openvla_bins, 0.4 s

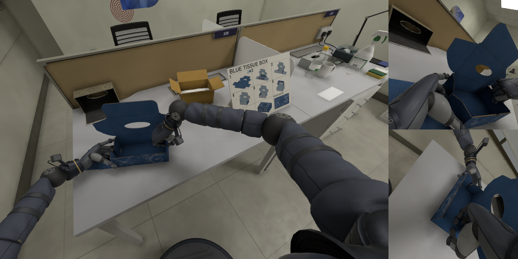R -122 73 687, 15 53 83, -98 20 4, 0, tips 19 36 106, 19 56 107, 6 45 63, -10 43 56, -22 42 51. L -334 100 679, 94 8 32, 16 74 -65, 88, tips 14 21 119, 23 -121 117, 6 -43 74, -9 -40 66, -20 -39 58. Base. Head -12 48. Camera 607, 0 -67 -74

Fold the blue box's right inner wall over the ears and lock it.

126 131 130 122 88 157 0 128 126 130 128 128 128 128 128 128 128 128 128 128 128 128 128 128 128 128 128 128 226 128 128 128 128 128 128 128 128 128 128 128 128 128 128 128 128 128 128 128 128
